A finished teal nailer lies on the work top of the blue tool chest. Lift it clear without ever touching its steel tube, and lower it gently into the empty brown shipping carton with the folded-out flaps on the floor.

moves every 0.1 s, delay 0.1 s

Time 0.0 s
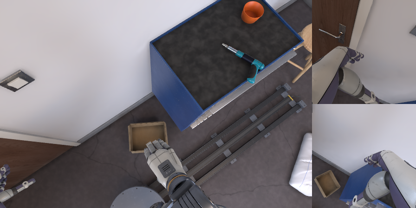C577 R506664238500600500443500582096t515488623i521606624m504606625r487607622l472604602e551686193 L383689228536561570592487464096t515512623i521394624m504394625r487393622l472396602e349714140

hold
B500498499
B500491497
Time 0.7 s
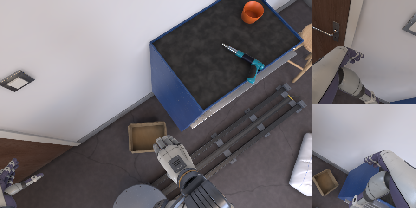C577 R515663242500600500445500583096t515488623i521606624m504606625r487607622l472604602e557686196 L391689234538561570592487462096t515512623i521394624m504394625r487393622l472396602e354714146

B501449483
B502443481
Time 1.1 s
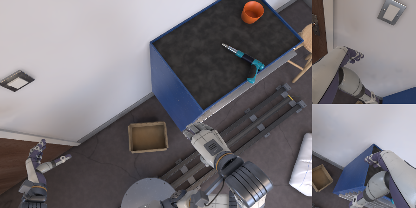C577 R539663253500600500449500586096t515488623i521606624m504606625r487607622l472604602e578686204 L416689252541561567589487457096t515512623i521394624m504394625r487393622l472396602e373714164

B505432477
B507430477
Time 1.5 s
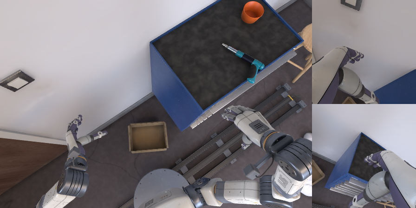C577 R571663267500600500455500589096t515488623i521606624m504606625r487607622l472604602e605686215 L448689275545561564586488451096t515512623i521394624m504394625r487393622l472396602e398714189

B510434478
B511438479
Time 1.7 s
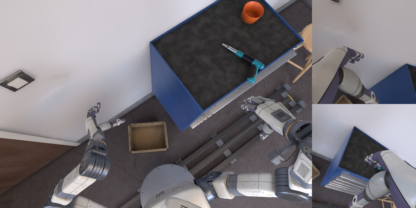C577 R587664274500600500458500591096t515488623i521606624m504606625r487607622l472604602e619686221 L464689286548562563585487448096t515512623i521394624m504394625r487393622l472396602e412714202

B511443481
B511449483
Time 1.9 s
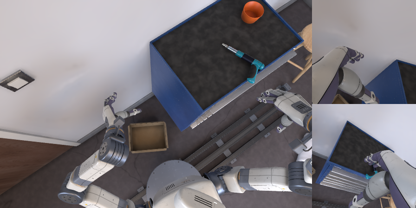C577 R601664280500600500461500592096t515488623i521606624m504606625r487607622l472604602e632686226 L478689296550562561583487446096t515512623i521394624m504394625r487393622l472396602e424714214

B510456485
B508463487
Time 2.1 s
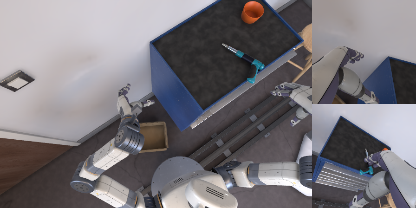C577 R612664286499600500463500593096t515488623i521606624m504606625r487607622l472604602e643686231 L490689304551562560582488444096t515512623i521394624m504394625r487393622l472396602e434714224

B507471490
B505480493
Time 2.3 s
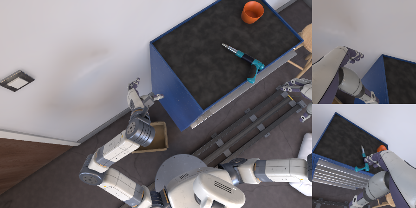C577 R620664289499600500465500594096t515488623i521606624m504606625r487607622l472604602e651686233 L498689309552562559581487442096t515512623i521394624m504394625r487393622l472396602e442714231

B503489496
hold
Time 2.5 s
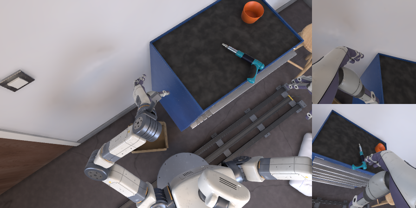C577 R625664291499600500466500594096t515488623i521606624m504606625r487607622l472604602e655686235 L503689312553562559580487441096t515512623i521394624m504394625r487393622l472396602e447714235

hold
hold
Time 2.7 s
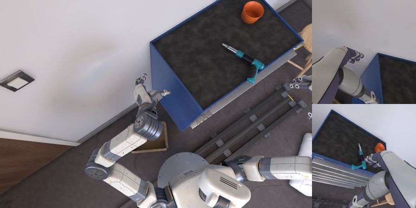C577 R624664291500600500466500594096t515488623i521606624m504606625r487607622l472604602e656686236 L503689312553562559580487441096t515512623i521394624m504394625r487393622l472396602e447714236

hold
hold
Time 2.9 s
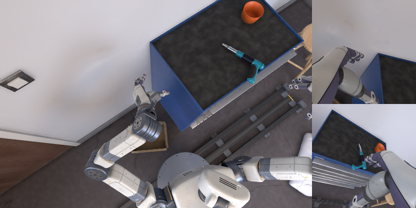C577 R624663290500600500466500594096t515488623i521606624m504606625r487607622l472604602e656686236 L502689312553561559580487441096t515512623i521394624m504394625r487393622l472396602e447714236

hold
hold
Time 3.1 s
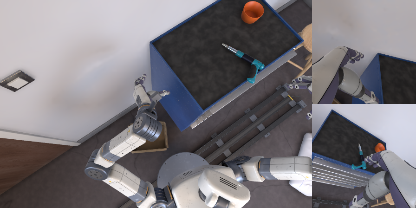C577 R624664290500600500466500594096t515488623i521606624m504606625r487607622l472604602e656686236 L503689312553561559580487441096t515512623i521394624m504394625r487393622l472396602e447714236

R499507511501503502500t500504501i500496501m500495500r500495500l500497502
R499515524502507504500t500512501i500488501m500488500r500488500l500491505
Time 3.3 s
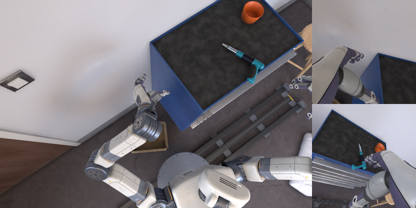C577 R624664291499600500466499594096t515488623i521606624m504606625r487607622l472604602e656686236 L502689312553561559580487441096t515512623i521394624m504394625r487393622l472396602e447714236

R499523536503510506500t500511501i500487501m500488500r500488500
R498528542503512508500t500513500i500488500m500488500r500488500l501491504
